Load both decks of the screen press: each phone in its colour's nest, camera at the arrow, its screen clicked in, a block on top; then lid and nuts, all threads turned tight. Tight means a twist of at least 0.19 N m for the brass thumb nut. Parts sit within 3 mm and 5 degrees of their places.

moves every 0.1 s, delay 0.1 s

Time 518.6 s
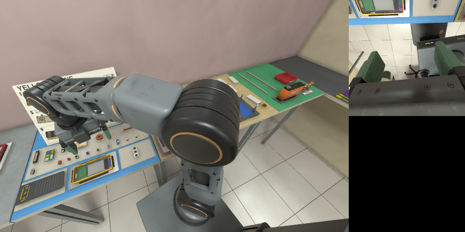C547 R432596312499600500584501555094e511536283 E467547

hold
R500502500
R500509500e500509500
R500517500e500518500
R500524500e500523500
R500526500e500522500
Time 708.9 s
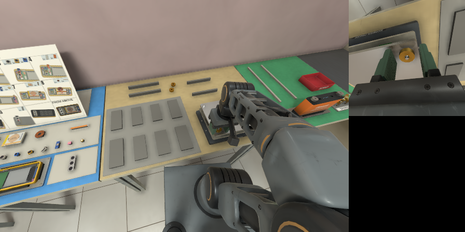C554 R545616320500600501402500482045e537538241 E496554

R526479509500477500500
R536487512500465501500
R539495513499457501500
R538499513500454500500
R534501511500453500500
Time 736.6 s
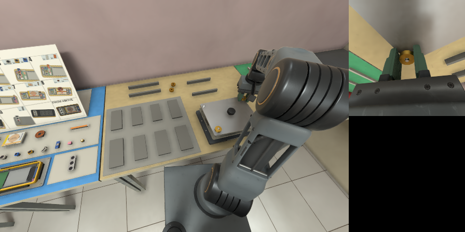C554 R582617363501600501402501519025e550538291 E496554

R500500500500489500500
R500500500500481500500
R500500500500471500500
R500500500500459500500
R500500500500450500500
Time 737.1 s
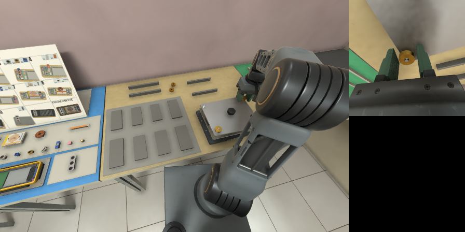C554 R582618363501600501400501491035e550538291 E496554

R500500500500445500500
R500500500500443500500
R500500500500443500500
R500500501500444500500
R500500501500443500500
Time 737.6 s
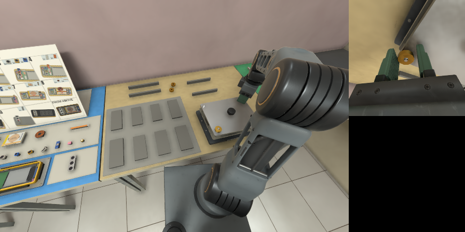C554 R582618363501600501450501413035e550538290 E496554

R500500500499442500500
R500500500499442500500
R500500500500443500500
R500500500500444500500
R500500499500444500500
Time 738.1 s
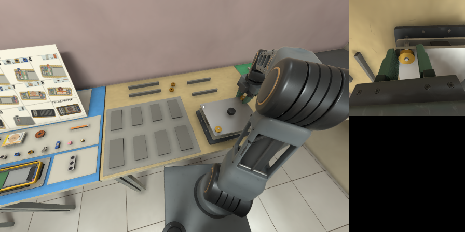C554 R582618363501600501549501413035e550538291 E496554

R500500500500443500500
R500500500500442500500
R500500500500443500500
R500500500500443500500
R500500500500443500500
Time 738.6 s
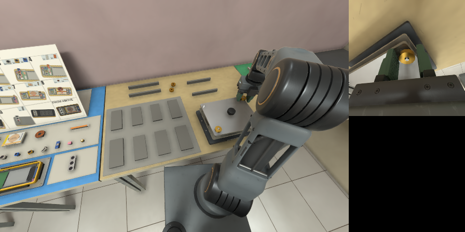C554 R582618363500600501600500495035e550538291 E496554

R500500500500443499500
R500500500500443499500
R500500500500443500500
R500499500500443500500
R500500500500443500500
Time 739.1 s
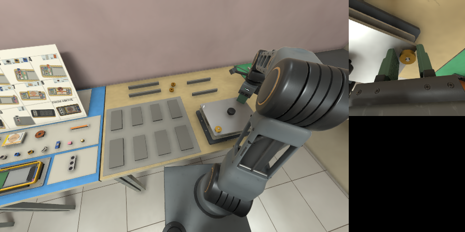C554 R582618363500600501557499582035e550538291 E496554

R500500500500443500500
R500500500500442500500
R500500500500443499500
R500500500500444499500
R500500500500453500500
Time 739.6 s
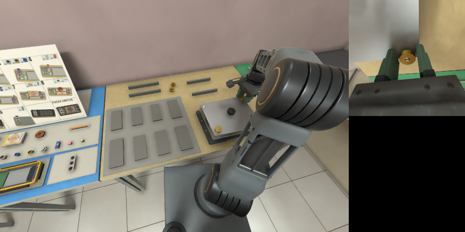C554 R582618363500600501460499592035e550538291 E496554

R500500500500465500500
R500500500500480500500
hold
hold
hold
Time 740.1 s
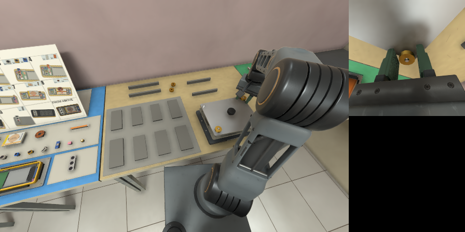C554 R582618363500600501418500558035e550538291 E496554

R500500500500501500465
hold
R500500500500500500500
hold
hold
hold
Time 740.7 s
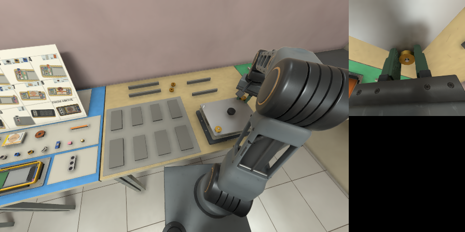C554 R582618363500600501419500558027e550538291 E496554

R500500500500507500500
R500500500500519500500
R500500500500533500500
R500500500500547500500
R500500500500555500500
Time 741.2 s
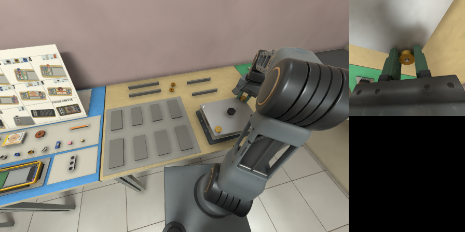C554 R582618363501600501436499577026e550538291 E496554

R500500500500558500500
R501500499500558500500
R501500499500558500500
R501500499500559500500
R500500499500558500500
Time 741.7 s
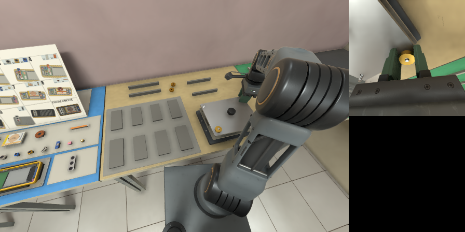C554 R582618363501600501531499595026e550538291 E496554

R500500499500558500500
R500500498500558500500
R500500498501558500500
R500500498501559500500
R500500498500558500500
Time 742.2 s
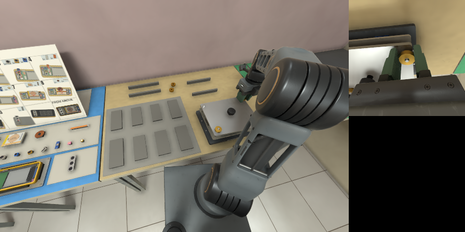C554 R582618364500600501597499522026e550538291 E496554

R500500498500557500500
R499500498500558500500
R499500498500558500500
R499500498500557501500
R499500498500558501500
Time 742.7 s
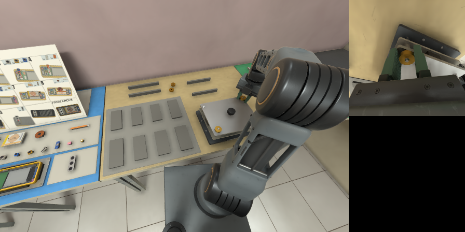C554 R582618364501600501569500427026e550538291 E496554

R499500498500558501500
R498500499500558501500
R498500499500559501500
R498500499501558501500
R498500499501552500500
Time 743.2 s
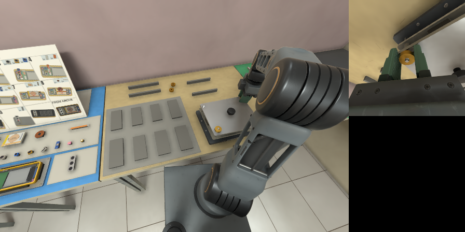C554 R582618363501600501472501404026e550538291 E496554

R499500499501543500500
R499500500501534500500
R499500500500527500500
R499500500500524500500
R499500500501523500500
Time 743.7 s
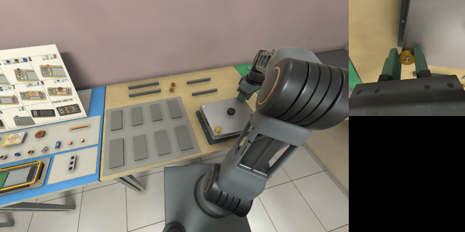C554 R582618363500600501416501447026e550538291 E496554

R499500500501523500500
R499500500500524500500
R499500500500524500500
R499500500500523500500
R499500500500522500500
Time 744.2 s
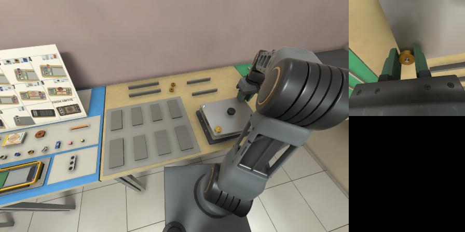C554 R582618363500600501401500486026e550538291 E496554

R499500500500523500500
R499500500500518500500
R500500500500510500500
hold
hold
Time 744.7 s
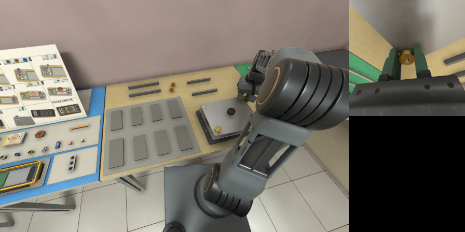C554 R582618363500600501402500517027e550538291 E496554

R500500500500500500510
R500500500500499500508
R500500500500496500500
R500500500500491500500
R500500500500483500500
R500500500500476500500
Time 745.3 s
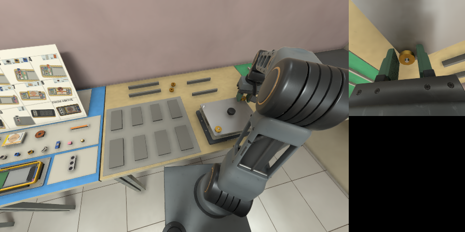C554 R582618363500600501400500509034e550538291 E496554

R500500500500466500500
R500500500500457500500
R500500500500453500500
R500500500500451500500
R500499500500452500500
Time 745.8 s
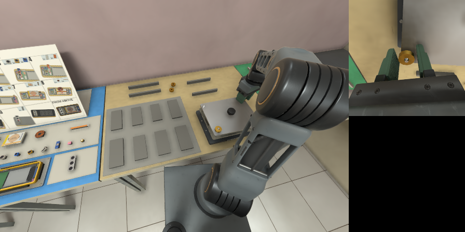C554 R582618363500600501417501444034e550538291 E496554

R500499500500453500500
R500500500500460500500
R500500500500471500500
R500500500500483500500
hold
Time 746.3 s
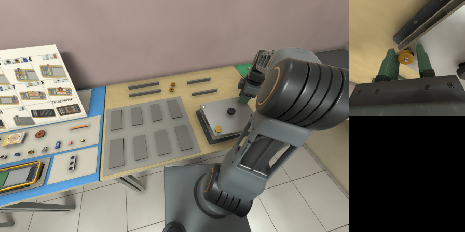C554 R582618363500600501472501404034e550538291 E496554

hold
hold
R500500500500500500465
hold
hold
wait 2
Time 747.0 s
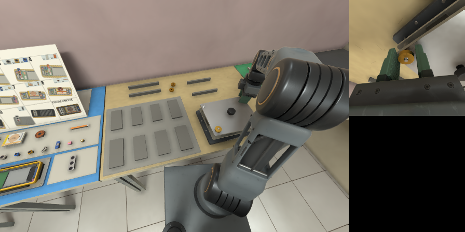C554 R582618363501600501475501403028e550538291 E496554

hold
R500500499500506500500
R500500499500516500500
R500500499500524500500
R500500499500527500500
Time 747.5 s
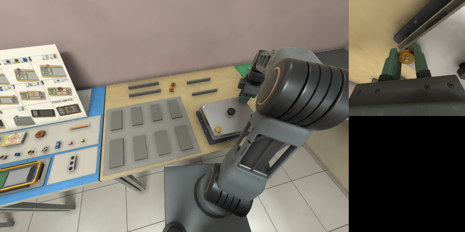C554 R582618363501600501466502406026e550538291 E496554

R500500499500523500500
R500500499500517500500
R500500500500500500500
hold
hold
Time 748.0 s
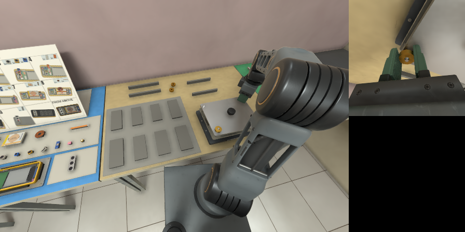C554 R582618363501600501441502419025e550538291 E496554

hold
hold
R500500500500499500520
hold
hold
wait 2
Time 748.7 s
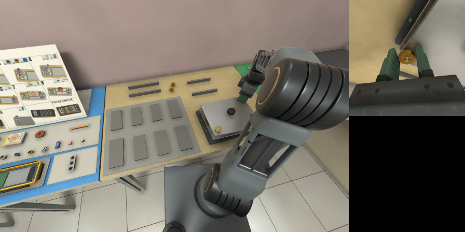C554 R582618364501600501443502418036e550538291 E496554

hold
hold
R500495500
R500488500
R493480502500497500500
R483475506500492500500
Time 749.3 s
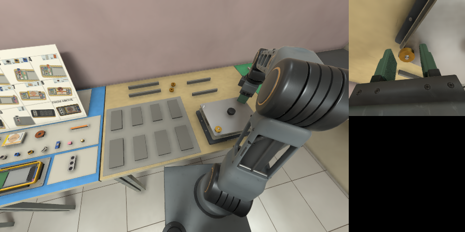C554 R582616363501600501444501418045e550538290 E496554

R470479511500483500500
R458488516500474500500
R451498518500466500500
R449506518499461500500
R450510518499457501500
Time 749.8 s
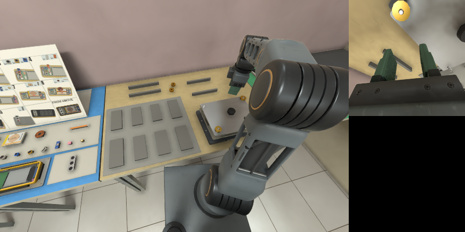C554 R565608369501600502476502403045e545537289 E496554

R450512518500455501500
R452512517500454501500
R452512517500452500500
R452512518500452500500
R452513518500453501500
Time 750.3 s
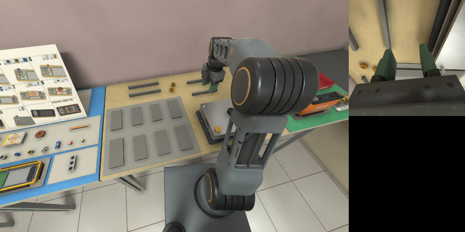C554 R540613378500600501554500416045e540540297 E496554

R452513518500454501500
R452513518500455500500
R451513517500457500500
R451514517500460501500
R455514517500467501500
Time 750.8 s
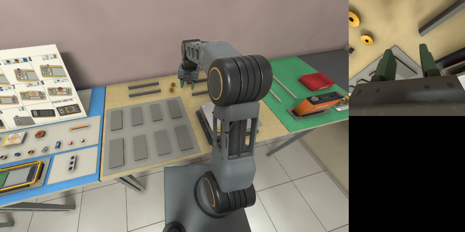C554 R514620388500600500598500482045e531546308 E496554

R460513515501474501500
R469512511501482500500
R480510507500490500500
R490507504500495500500
hold
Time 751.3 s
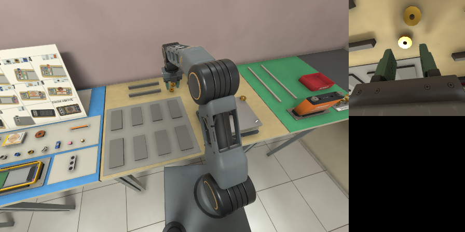C554 R496626394500600500597500524045e522554317 E496554

R500500500
hold
hold
R501503501500501501500
R502507502
R502512502500501500500
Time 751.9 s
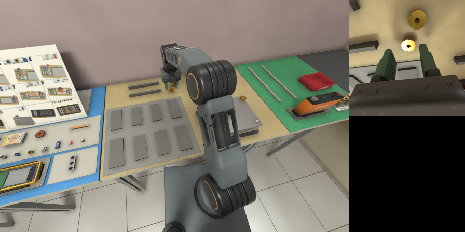C554 R495627395500600501597500526045e522555318 E496554

R501515502500501500500
R500515501500501500500
R500512501
R500508500
hold
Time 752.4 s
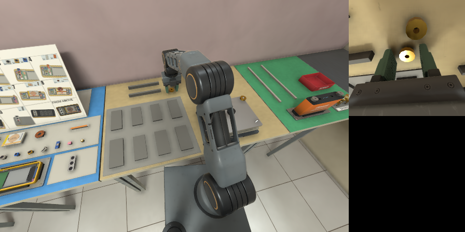C554 R496634396499600501597500524045e522557320 E496554

hold
hold
R500500500500500500475
hold
hold
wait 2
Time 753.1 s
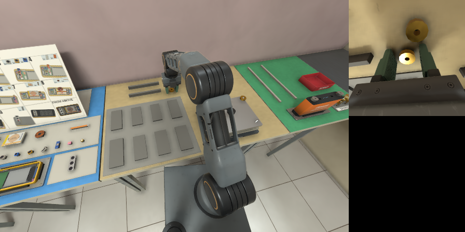C554 R496635396499600501597500524040e522557320 E496554

hold
hold
hold
R501498500500500500494
R502491499
R506483496500498500500
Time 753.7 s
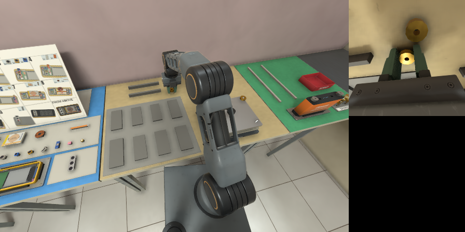C554 R496635395499600501597500524026e522557320 E496554

R516477489500494500500
R526473481500489500500
R536474475500484500500
R541478471499479500500
R544482469499475500500
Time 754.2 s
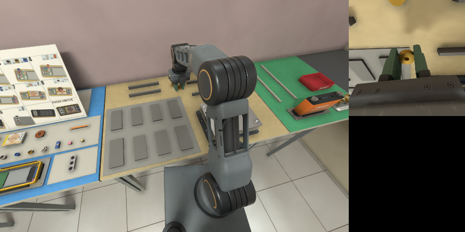C554 R508623387499600501591500541026e528548311 E496554

R546484467499471500500
R546487467500469500500
R546488468500467500500
R546487468499465499500
R546487467499465499500
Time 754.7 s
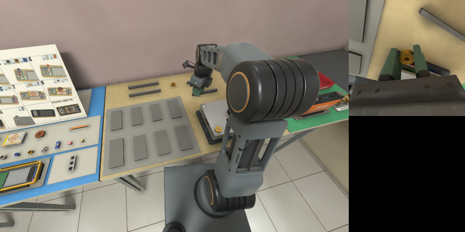C554 R531615370498600501557500582025e537538293 E496554

R546488467500464499500
R547488467500464500500
R547487468500464500500
R546487468500465499500
R546488467500467499500
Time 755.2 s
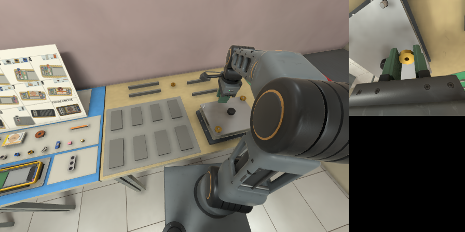C554 R555609354499600501497499600025e541534276 E496554

R546489467499469499500
R547490468499471500500
R547492468500474500500
R543497470500478500500
R536503475500483499500
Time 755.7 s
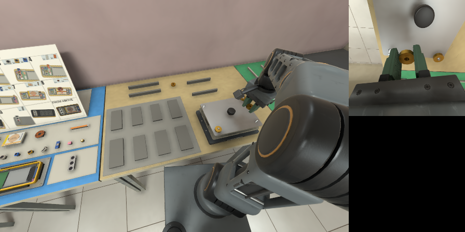C554 R579604337499600501448499586025e539533266 E496554

R524509484500490499500
R513511491500495499500
R505508497
hold
hold
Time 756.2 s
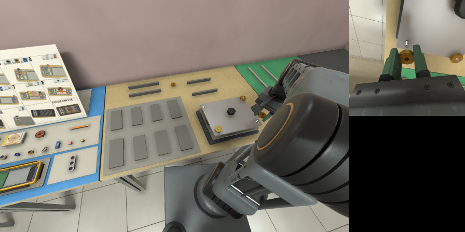C554 R588608331500600501437500578025e539533266 E496554

hold
R500505500
R501511500
R501514500
R501513500
R500511500
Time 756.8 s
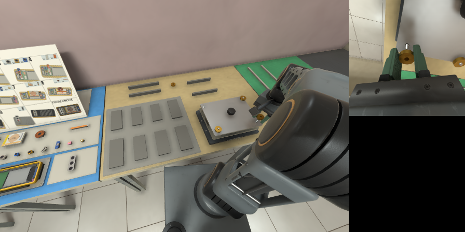C554 R588612331500600501437500578025e540533267 E496554

R500508500
hold
hold
R500504501
R500504502
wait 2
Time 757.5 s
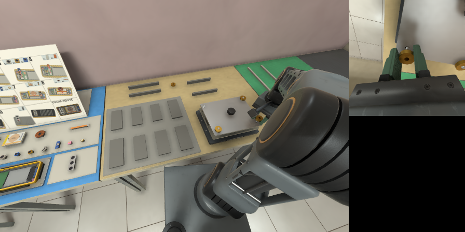C554 R588614331501600501438500578025e541533268 E496554

hold
R501504503
hold
R501504503
R500500502
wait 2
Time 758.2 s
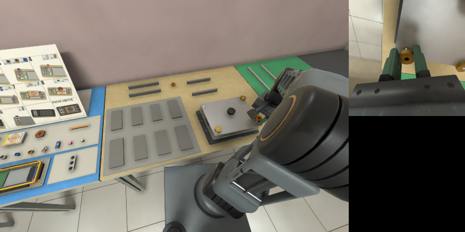C554 R588615332500600500437500578025e541534269 E496554

hold
R500500501
hold
hold
R501499501
hold
R501499502
R501499502500500500500
hold
R500499502
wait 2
R500502501
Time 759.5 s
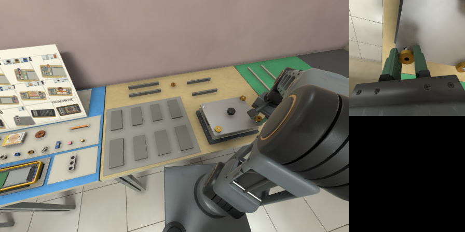C554 R588615332500600500437500578025e541534269 E496554

R500504500
R500505499
R500504498500502500500
R499503498500513500500
R500501498500526500500
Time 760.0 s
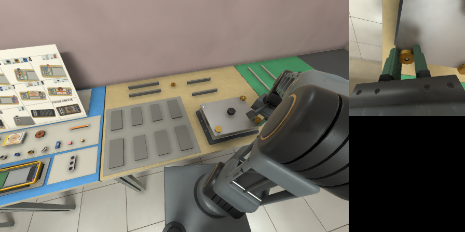C554 R588617331500600501440500580025e542534269 E496554

R500501498500541500500
R499501498499551500500
R499501498499557500500
R499501498500558500500
R499501499499558500500
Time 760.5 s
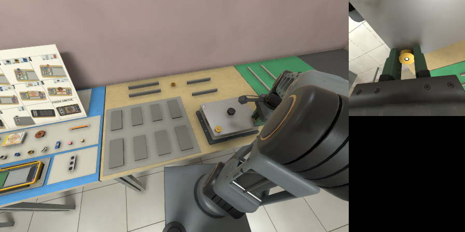C554 R588617331501600501517499599025e541534269 E496554

R500501499499558501500
R500501499500558500500
R500501499499557500500
R500501499499558501500
R500501499500559500500
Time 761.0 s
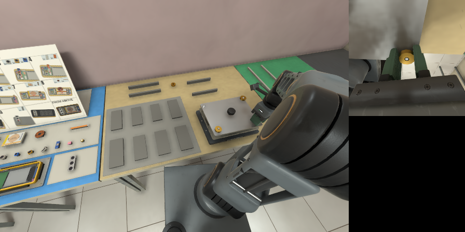C554 R588617331500600501593499537025e542534269 E496554

R500501499499558500500
R500501499499558500500
R500501499500558500500
R500501499500558500500
R500501499499558500500
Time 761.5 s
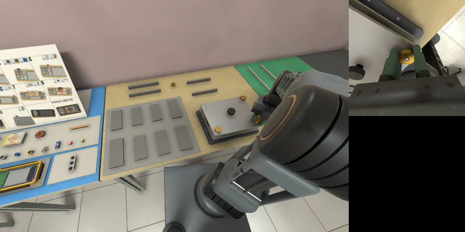C554 R588617331500600501579500438025e542533269 E496554

R500501499499557500500
R500501499499558500500
R500501498499558500500
R500501498499558500500
R500501498499558500500
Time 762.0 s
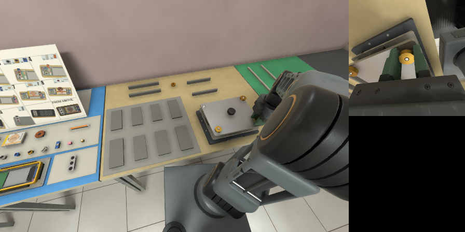C554 R588617331500600501489501401025e542534269 E496554

R500501498499559500500
R500501498499558500500
R500501498499557500500
R500501498499558500500
R500501498499558500500
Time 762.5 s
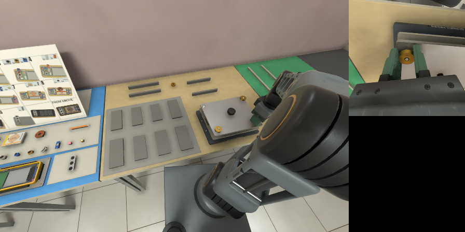C554 R588617331500600501409501459025e541534269 E496554

R500501498499557501500
R500501498499547501500
R500501498499536500500
R500501498500520500500
R500501498500508500500
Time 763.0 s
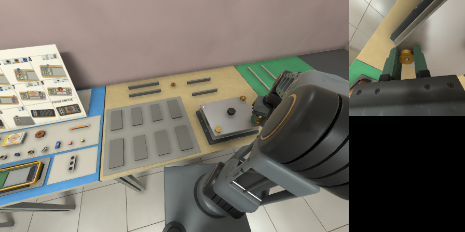C554 R588617331500600501408500539025e542534269 E496554

hold
hold
R500501498499498501510
R500500499499497501500
R500500499500494500500
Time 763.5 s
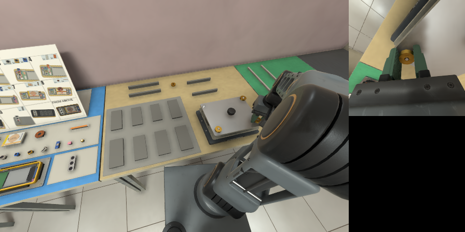C554 R588617331500600501409500541025e542534269 E496554

R500500499500489500500
R500500499500480500500
R500500500500471500500
R500500500500459500500
R500500500500449500500
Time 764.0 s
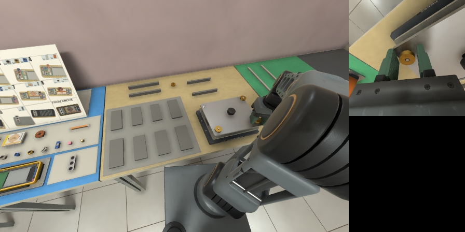C554 R588617331500600501400500509035e542534269 E496554

R500500500500444500500
R500500500500443501500
R500500500500442501500
R500500500501443500500
R500500500501444500500
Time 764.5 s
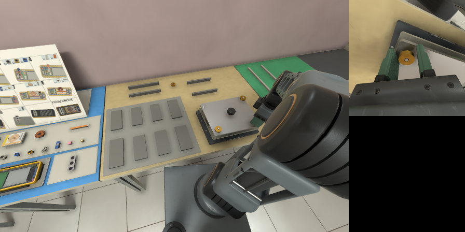C554 R588617331500600500439500420035e542534269 E496554

R500500500500443500500
R500500501500443500500
R500500500500443500500
R500499500500443500500
R500500500500444500500
